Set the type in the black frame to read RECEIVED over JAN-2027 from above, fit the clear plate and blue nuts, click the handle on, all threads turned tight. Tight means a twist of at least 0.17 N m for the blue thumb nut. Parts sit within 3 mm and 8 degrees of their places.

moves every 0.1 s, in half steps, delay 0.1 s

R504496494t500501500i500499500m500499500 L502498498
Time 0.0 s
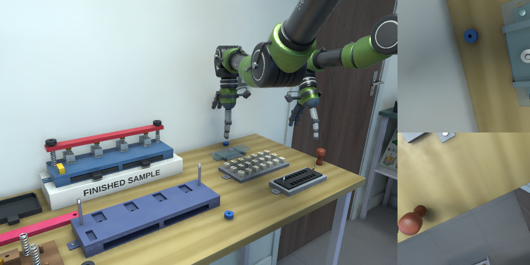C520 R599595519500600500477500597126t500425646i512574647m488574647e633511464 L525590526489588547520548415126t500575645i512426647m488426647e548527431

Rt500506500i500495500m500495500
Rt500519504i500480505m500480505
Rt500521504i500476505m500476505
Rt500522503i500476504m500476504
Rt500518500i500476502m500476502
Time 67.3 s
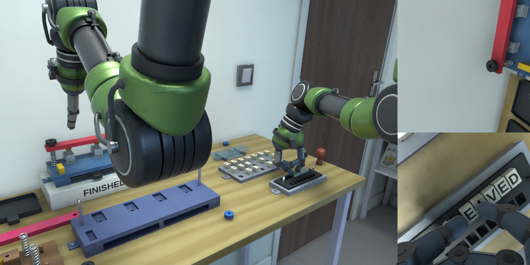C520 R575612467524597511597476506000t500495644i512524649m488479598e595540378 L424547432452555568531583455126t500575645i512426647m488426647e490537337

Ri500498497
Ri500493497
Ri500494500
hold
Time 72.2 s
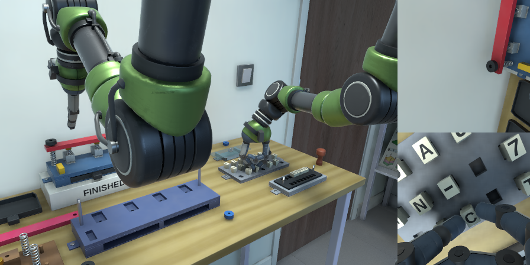C520 R549613478503600503599496516000t500493645i512519647m488478598e589538399 L424546432452555568531583455126t500575645i512426647m488426647e490537337

Rt500503499i500493498
Rt500504498i500492497
Ri500491497
Rt500505497i500490496
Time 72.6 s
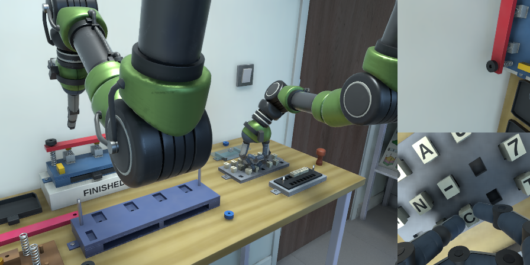C520 R549613478503600503599496516000t500493645i512517647m488478598e589538399 L424546432452555568531583455126t500575645i512426647m488426647e490537337

Rt500506497
hold
hold
R502472498
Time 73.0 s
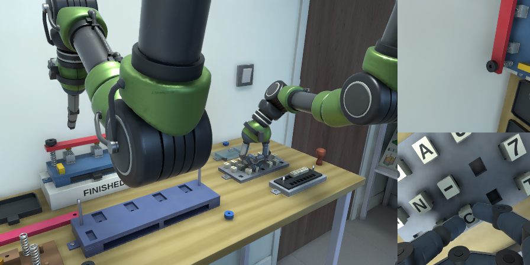C520 R549613478503600503599496516000t500493644i512517646m488478598e589538399 L424546432452555568531583455126t500575645i512426647m488426647e490537337

R502448498500500498500
R510436492500502492500
R523444483499504482500
R551464468496506466500
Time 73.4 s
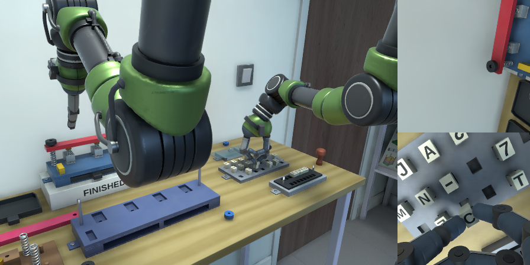C520 R549607478504600502599495516000t500493644i512517646m488478598e589539397 L424546432452555568531583455126t500575645i512426647m488426647e490537337

R578482452496506452500
R593498442493508444500
R593508442493508444500
R572518455494506454500
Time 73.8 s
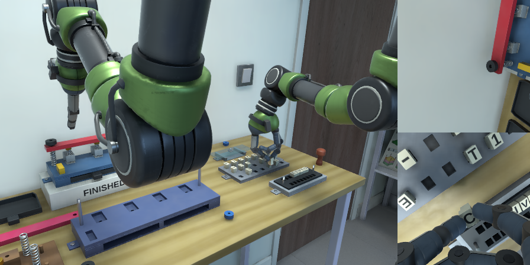C520 R560603472527596500596473513000t500494644i512517646m488478598e591540392 L424546432452555568531583455126t500575645i512426647m488426647e490537337

R547524472496504468500
R523520485
R510510494500500492500
hold
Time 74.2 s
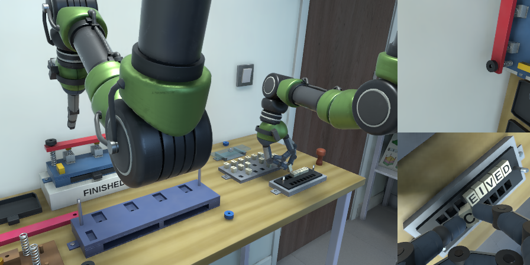C520 R570606466546589497588454511000t500493644i512517646m488478598e591540390 L424546432452555568531583455126t500575645i512426647m488426647e490537337

hold
hold
R500506498498496500500
R500514498498494498500
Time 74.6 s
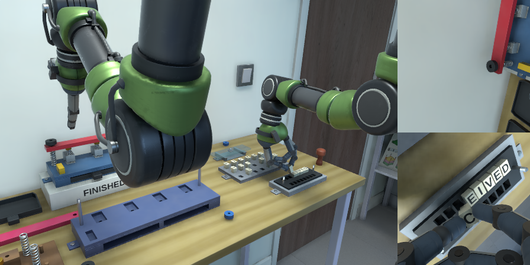C520 R571607466548588497588453511000t500493644i512517646m488478598e591540389 L424546432452555568531583455126t500575645i512426647m488426647e490537337

R500518498498494498500
R500516498
R500510498
R498506498
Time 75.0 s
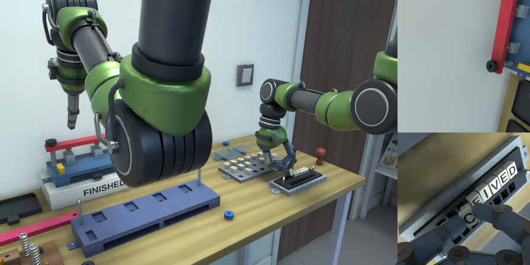C520 R571610466549587497587452515000t500493644i512517646m488478598e591540390 L424547432452555568531583455126t500575645i512426647m488426647e490537337

R498504498
R498502498500500502500
R500500500503500512500
R504498498503500522500
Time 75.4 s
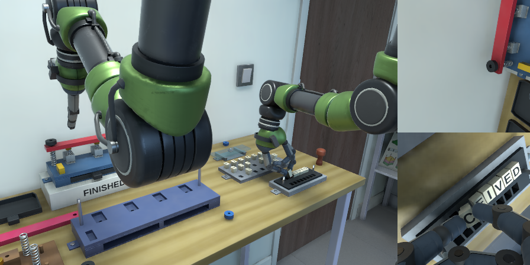C520 R570610466548588497587453515000t500493644i512517646m488478598e591540391 L424546432452555568531583455126t500575645i512426647m488426647e490537337

R510498498506500534500
R514498495508500544500
R518500495510500550500
R520500495510500548500
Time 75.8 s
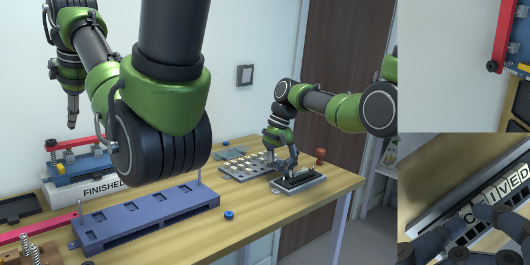C520 R571611466530595500594470513000t500494644i512517646m488478598e593540386 L424546432452555568531583455126t500575645i512426647m488426647e490537337

R514500497508500534500
R508498498
hold
hold
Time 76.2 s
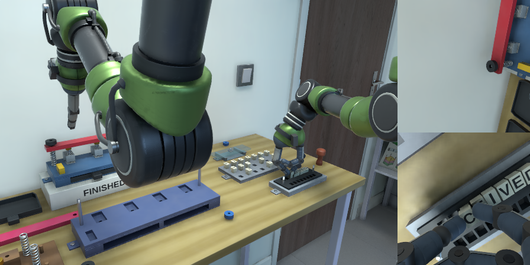C520 R573611465512599504598488513000t500494644i512517646m488478598e594540381 L424546432452555568531583455126t500575645i512426647m488426647e490537337

hold
hold
hold
hold
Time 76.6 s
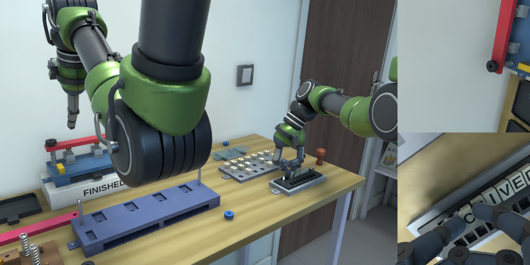C520 R573611465512599504598488513000t500494644i512517646m488478598e594540381 L424546432452555568531583455126t500575645i512426647m488426647e490537338

R502500498
hold
R502500498
hold
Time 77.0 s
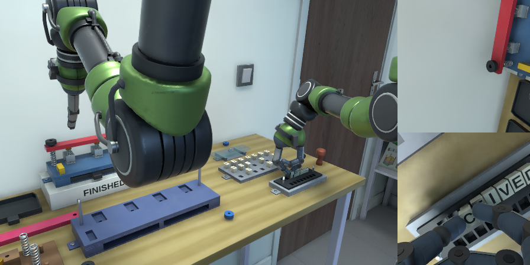C520 R573611465512599504598488513000t500494644i512517646m488478598e594540381 L424546432452555568531583455126t500575645i512426647m488426647e490537337

hold
Rt500494502i500506500
Rt500492504i500509500
Rt500489504i500511500
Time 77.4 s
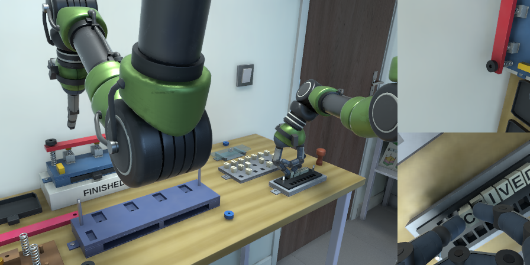C520 R573611465512599504598488513000t500492645i512518646m488478598e594540380 L424546432452555568531583455126t500575645i512426647m488426647e490537337

Rt500496502i500506500
Rt500503499i500499500
Rt500507497i500496500
Ri500495500
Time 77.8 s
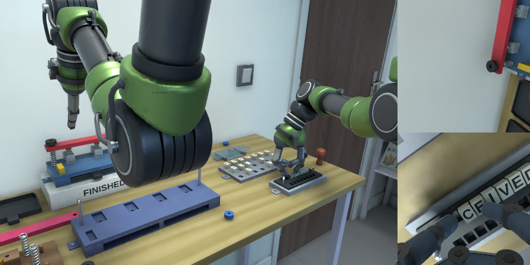C520 R573611465512599504598487513000t500487647i512525646m488478598e594540380 L424546432452555568531583455126t500575645i512426647m488426647e490537337

Rt500504498i500497500
hold
Rt500501500
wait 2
R500486498502494502500
R498474498506484504500
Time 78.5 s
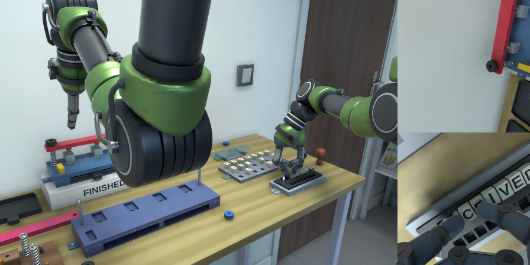C520 R573611465512599504598487513000t500492645i512521646m488478598e594540380 L424546432452555568531583455126t500575645i512426647m488426647e490537337

R496472498508470504500
R492482500510456504500
R488492503512440501500
R482496505514428501500
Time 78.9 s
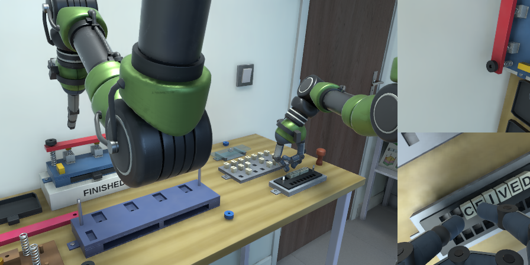C520 R572607465510599509596488526000t500492645i512521646m488478598e595540380 L424546432452555568531583455126t500575645i512426647m488426647e490537337

R478498507516418499500
R474498507518410499500
R470500509518402497500
R469500512518396493500
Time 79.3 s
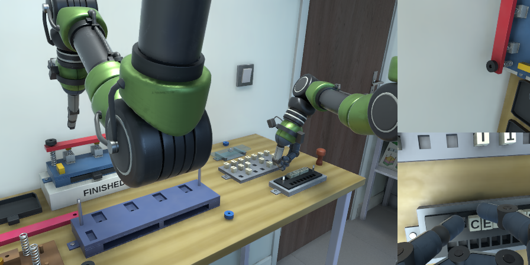C520 R569607467503598521576484563000t500492645i512521646m488478598e594540382 L424547432452555568531583455126t500575645i512426647m488426647e490537338

R465500512518390489500
R463498514519386487500
R463498514519384485500
R463498514517382481500
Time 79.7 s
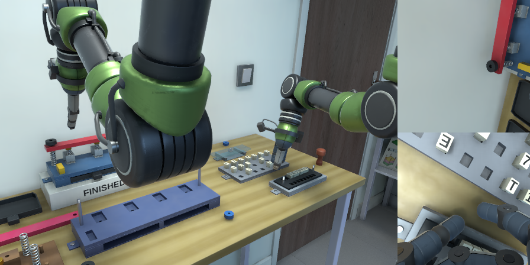C520 R563607470492595530525473593000t500492645i512521646m488478598e593540386 L424546432452555568531583455126t500575645i512426647m488426647e490537337

R461498514513382477500
R461498514507384474500
R461498516505386474500
R463498516501390472500
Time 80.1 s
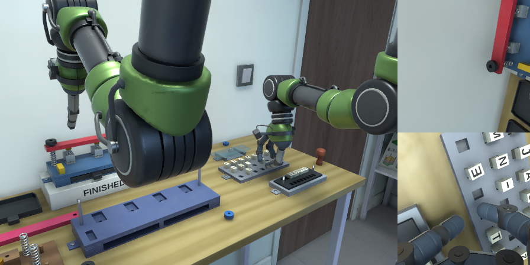C520 R556607472483594529459466585000t500492645i512521646m488478598e591540391 L424546432452555568531583455126t500575645i512426647m488426647e490537337

R465498516497394474500
R467498516493400474500
R471498513491406476500
R475498511487412477500
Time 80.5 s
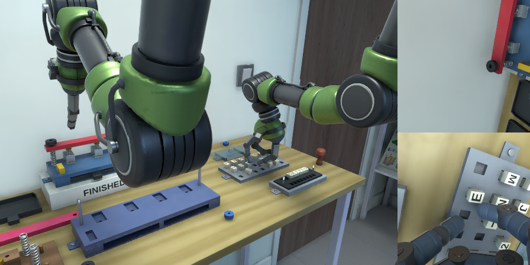C520 R550607475483597517413477544000t500492645i512521646m488478598e586538398 L424546432452555568531583455126t500575645i512426647m488426647e490537337

R478500509487422481500
R482506507485434483500
R488514505485448487500
R494520502488462491500
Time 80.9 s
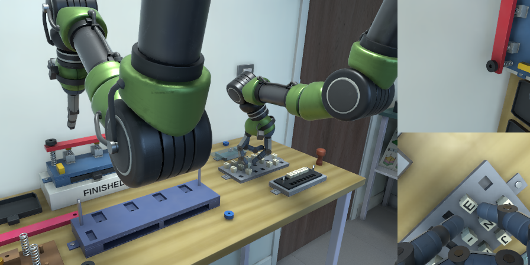C520 R546608477490599503401490501000t500492645i512521646m488478598e581537403 L424546432452555568531583455126t500575645i512426647m488426647e490537337

R498516500492478494500
hold
R500502498
hold
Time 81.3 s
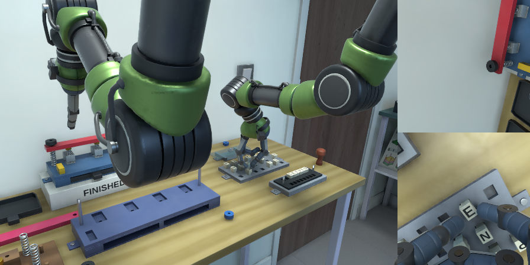C520 R545610477494600496401494485000t500492645i512521646m488478598e578535406 L424547432452555568531583455126t500575645i512426647m488426647e490537337

hold
R502504498500492500500
R502508500500486500500
R502512500500486500500
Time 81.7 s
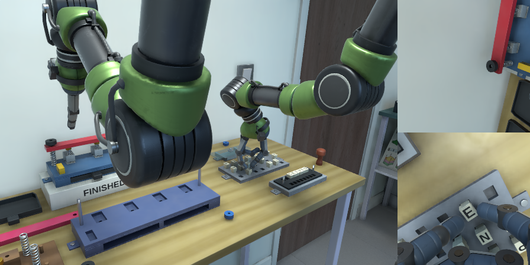C520 R545611477495600496402494483000t500492645i512521646m488478598e578536406 L424546432452555568531583455126t500575645i512426647m488426647e490537337

R502514500
R502512498
R500508498
R500504498
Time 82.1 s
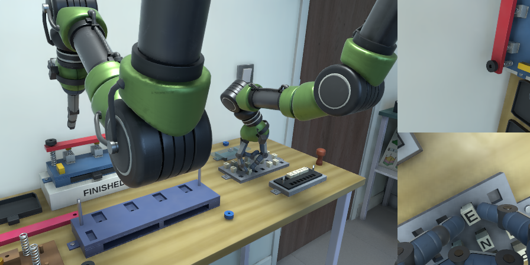C520 R545613477495600495403494478000t500492645i512521646m488478598e578536406 L424546432452555568531583455126t500575645i512426647m488426647e490537337

hold
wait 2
Rt500503498i500497500
hold
Rt500503499
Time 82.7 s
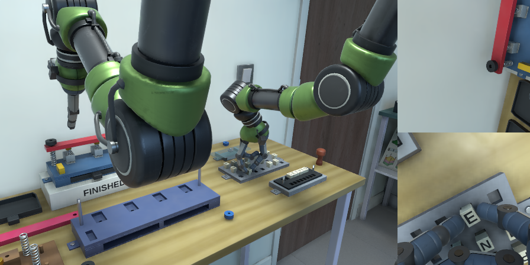C520 R545614477495600495403494478000t500492645i512521646m488478598e578535406 L424546432452555568531583455126t500575645i512426647m488426647e490537337

Rt500503499i500497500
Rt500504500i500495500
Rt500505499i500493499
Rt500505499i500492499
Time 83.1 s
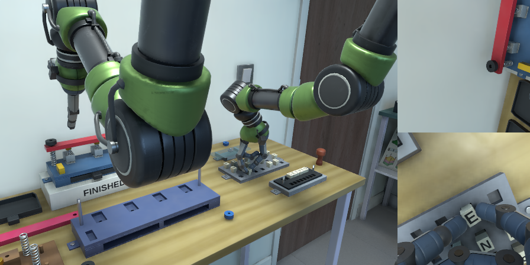C520 R545614477495600495403494478000t500495644i512520647m488478598e578535406 L424546432452555568531583455126t500575645i512426647m488426647e490537337

Rt500505498i500491498
Rt500505497i500490497
hold
hold
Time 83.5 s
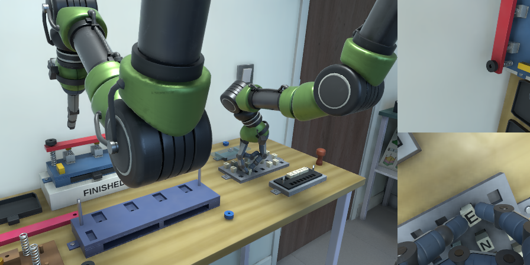C520 R545614477495600495403494478000t500496644i512519648m488479598e578535406 L424546432452555568531583455126t500575645i512426647m488426647e490537337

R502474498502500502500
R502448498504502504500
R504436498508508506500
R504442496508518508500
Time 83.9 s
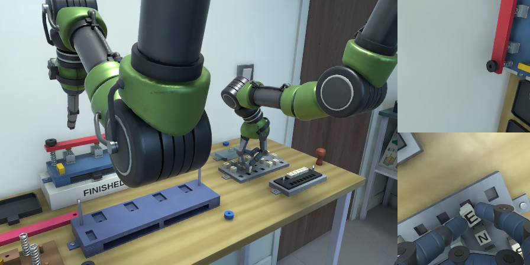C520 R545609477494600497403493478000t500495644i512519647m488479598e579536405 L424547432452555568531583455126t500575645i512426647m488426647e490537337

R508462494509534512500
R512480491509548516500
R516492489509564520500
R519498485511576522500
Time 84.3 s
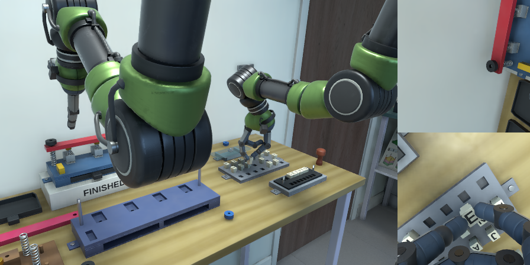C520 R546603476487599504401487498000t500495644i512519647m488479598e582537401 L424546432452555568531583455126t500575645i512426647m488426647e490537337

R523498483509588526500
R527500479509596526500
R529498479509604528500
R529500477509610526500
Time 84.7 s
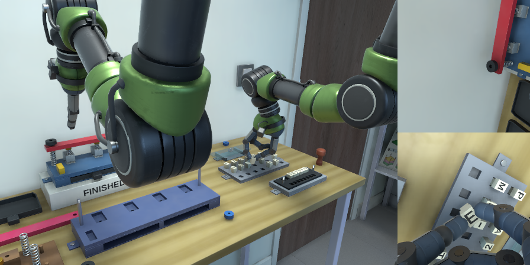C520 R550603474479596519414472544000t500495644i512519647m488479598e586539396 L424546432452555568531583455126t500575645i512426647m488426647e490537337

R531500477507614524500
R531500477507620522500
R531500477505622516500
R531498477505626512500
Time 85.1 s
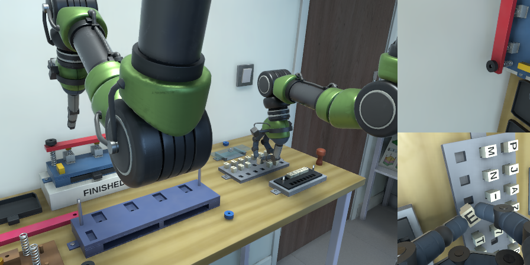C520 R554603471484592537463460584000t500496644i512519647m488479598e591540388 L424546432452555568531583455126t500575645i512426647m488426647e490537337

R531498477504624508500
R531500477504624504500
R529500477504622500500
R527500479502618498500
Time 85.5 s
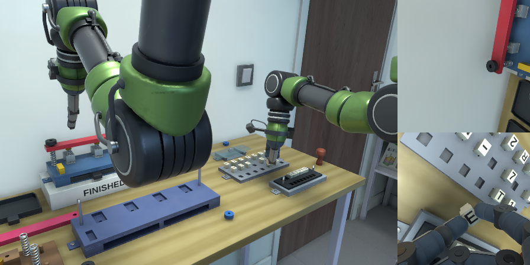C520 R560603468509590542528457586000t500496644i512519647m488479598e594540381 L424546432452555568531583455126t500575645i512426647m488426647e490537337

R523498481500612494500
R523498483500606492500
R519498487498598490500
R518500489497590488500
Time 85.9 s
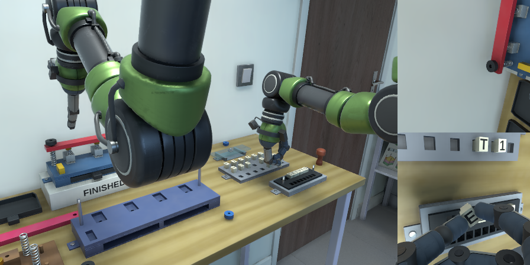C520 R564603465536589527572455553000t500496644i512519647m488479598e595540381 L424546432452555568531583455126t500575645i512426647m488426647e490537338

R514506491495578488500
R512512491496566490500
R508520496496548492500
R506524496496532494500
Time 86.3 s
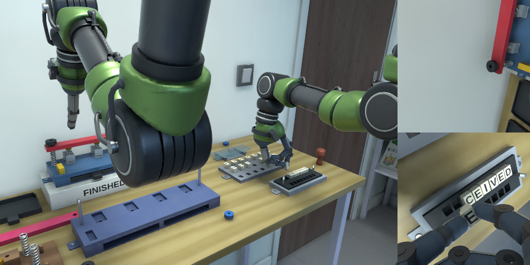C520 R567604463549587506585451519000t500496644i512519647m488479598e593540385 L424546432452555568531583455126t500575645i512426647m488426647e490537338

R504520498
R502510498498508498500
hold
hold
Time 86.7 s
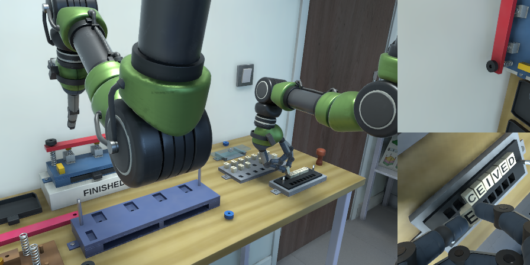C520 R567607463551586499586450511000t500496644i512519647m488479598e591540388 L424546432452555568531583455126t500575645i512426647m488426647e490537337

hold
R500506498504498494500
R500514498506496490500
R500518498506496490500
R500516500
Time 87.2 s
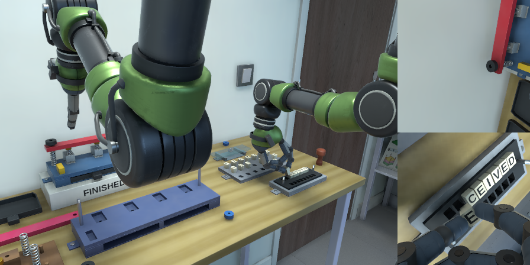C520 R567608463553585500584447511000t500496644i512519647m488479598e591540388 L424546432452555568531583455126t500575645i512426647m488426647e490537337

R500512500
R498508498
R498504498500500500500
R496502498500500502500
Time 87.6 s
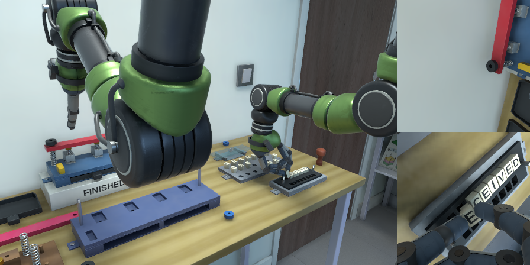C520 R567611463555583502583445511000t500496644i512519647m488479598e591540388 L424546432452555568531583455126t500575645i512426647m488426647e490537337

R500500500502500510500
R502498498505500522500
R510498496506500534500
R514498495508500544500
